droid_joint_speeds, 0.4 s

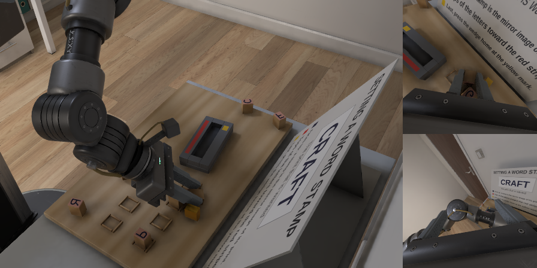R joints 169 41 -135 144 -8 -12 -12, 401 -78 478, 57 75 -33, 67 -66 -34, 110. L joints 94 -22 -124 66 -79 -20 30, 617 -14 43, 60 32 -74, 47 -88 0, 28. Torso joints 681. Camera 836 -460 680, -29 65 -70, 92 38 -3

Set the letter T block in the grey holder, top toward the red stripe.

[0.00, 0.00, 0.00, 0.00, 0.00, 0.00, 0.00, 0.00, -0.01, 0.00, -0.01, 0.02, 0.00, -0.02, 0.03, 1.00, 0.000]
